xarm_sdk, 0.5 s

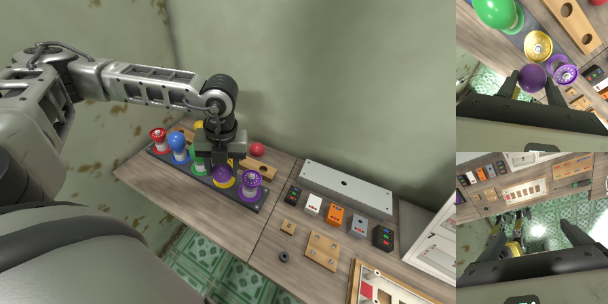R 265 -305 1211, 0 0 -100, 0 -100 0, 110. L 346 218 948, 0 0 -100, 50 -87 0, 53. Base. Head 33 46. Camera 108 44 1320, 58 38 -72, 55 -84 0
right.set_servo_cartesian([264.9, -305.1, 1211.1, 180.0, -0.1, 0.0])
right.set_gripper_position(850)
left.set_servo_cartesian([346.1, 218.0, 947.8, -179.8, 0.0, 30.0])
left.set_gripper_position(412)
base.move(0.0, 0.0, 0.0)
head.move(33.1, 45.7)

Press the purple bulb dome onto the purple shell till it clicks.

right.set_servo_cartesian([264.8, -305.2, 1211.3, 180.0, 0.0, 0.0])
left.set_servo_cartesian([391.1, 157.3, 947.9, -180.0, -0.1, 30.0])
left.set_gripper_position(367)
base.move(-0.1, 0.0, 0.0)
head.move(33.0, 45.7)
